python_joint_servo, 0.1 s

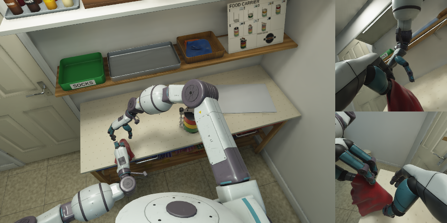R joints 119 4 -140 76 6 34 108, 680 175 962, -27 9 -96, 17 98 5, 77, tips 21 10 153, 30 107 155, 6 107 154. L joints 58 56 -86 132 -43 -87 98, 595 182 997, 78 11 -62, -61 -9 -79, 0, tips 21 -51 151, 30 -68 154, 6 -65 152. Torso joints 531. Base. Camera 46 22 2036, 57 -13 -81, -26 -97 -2
right.servo_j([2.085, 0.067, -2.446, 1.325, 0.102, 0.591, 1.891])
right.gripper.move(0.077)
right.move_thumb(0.021, 0.010, 0.153)
right.move_index(0.030, 0.107, 0.155)
right.move_middle(0.006, 0.107, 0.154)
left.servo_j([1.016, 0.978, -1.509, 2.312, -0.748, -1.516, 1.714])
left.gripper.move(0.000)
left.move_thumb(0.021, -0.051, 0.151)
left.move_index(0.030, -0.068, 0.154)
left.move_middle(0.006, -0.065, 0.152)
torso.move(0.531)
base.move(0.000, 0.000, 0.000)

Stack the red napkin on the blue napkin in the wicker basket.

right.servo_j([2.056, 0.075, -2.424, 1.321, 0.056, 0.576, 1.910])
right.move_thumb(0.021, 0.009, 0.153)
left.servo_j([1.017, 0.979, -1.509, 2.313, -0.747, -1.517, 1.713])
left.move_thumb(0.025, -0.070, 0.143)
left.move_index(0.029, -0.053, 0.148)
left.move_middle(0.006, -0.062, 0.151)
